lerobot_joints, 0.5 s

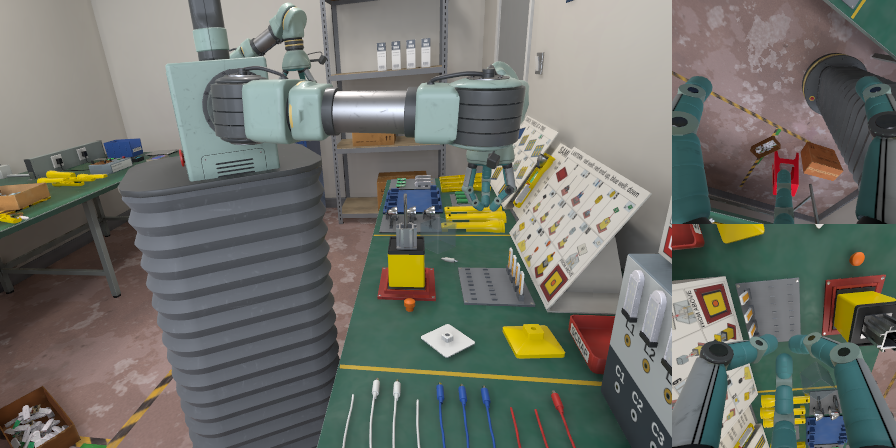R joints 85 42 -85 97 -129 113 83, 517 -228 227, -1 1 -100, -42 91 1, 13, tips 0 -16 145, 12 7 145, -11 7 145. L joints 150 82 -116 116 -136 158 -92, 304 450 432, 0 0 -100, 50 -87 0, 142, tips 0 82 147, 71 -41 147, -71 -41 147. Torso joints 430. Base. Camera -35 -911 532, 28 89 -37, 94 -33 -8
{"right_j1.pos": 85.5, "right_j2.pos": 42.3, "right_j3.pos": -84.8, "right_j4.pos": 97.1, "right_j5.pos": -129.3, "right_j6.pos": 112.7, "right_j7.pos": 82.6, "right_grip.pos": 9, "right_thumb_x.pos": 0.0, "right_thumb_y.pos": -16.0, "right_thumb_z.pos": 145.2, "right_index_x.pos": 12.1, "right_index_y.pos": 7.0, "right_index_z.pos": 145.0, "right_middle_x.pos": -11.2, "right_middle_y.pos": 6.6, "right_middle_z.pos": 144.8, "left_j1.pos": 150.2, "left_j2.pos": 82.3, "left_j3.pos": -115.7, "left_j4.pos": 116.0, "left_j5.pos": -136.4, "left_j6.pos": 158.5, "left_j7.pos": -91.8, "left_grip.pos": 100, "left_thumb_x.pos": 0.0, "left_thumb_y.pos": 82.0, "left_thumb_z.pos": 146.6, "left_index_x.pos": 71.1, "left_index_y.pos": -41.0, "left_index_z.pos": 146.5, "left_middle_x.pos": -71.1, "left_middle_y.pos": -41.0, "left_middle_z.pos": 146.5, "t1.pos": 430.3, "forward.pos": 0.0, "left.pos": 0.0, "turn_left.pos": 0.0}

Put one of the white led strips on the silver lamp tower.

{"right_j1.pos": 74.6, "right_j2.pos": 38.9, "right_j3.pos": -82.2, "right_j4.pos": 75.1, "right_j5.pos": -133.5, "right_j6.pos": 102.4, "right_j7.pos": 92.9, "right_grip.pos": 13, "right_thumb_x.pos": 0.0, "right_thumb_y.pos": -17.6, "right_thumb_z.pos": 146.5, "right_index_x.pos": 14.6, "right_index_y.pos": 8.8, "right_index_z.pos": 146.9, "right_middle_x.pos": -14.4, "right_middle_y.pos": 8.7, "right_middle_z.pos": 146.7, "left_j1.pos": 150.3, "left_j2.pos": 82.4, "left_j3.pos": -115.8, "left_j4.pos": 116.1, "left_j5.pos": -136.5, "left_j6.pos": 158.6, "left_j7.pos": -91.9, "left_grip.pos": 100, "left_thumb_x.pos": 0.0, "left_thumb_y.pos": 82.0, "left_thumb_z.pos": 146.6, "left_index_x.pos": 71.1, "left_index_y.pos": -41.0, "left_index_z.pos": 146.5, "left_middle_x.pos": -71.1, "left_middle_y.pos": -41.0, "left_middle_z.pos": 146.5, "t1.pos": 430.3, "forward.pos": 0.1, "left.pos": 0.1, "turn_left.pos": 0.0}
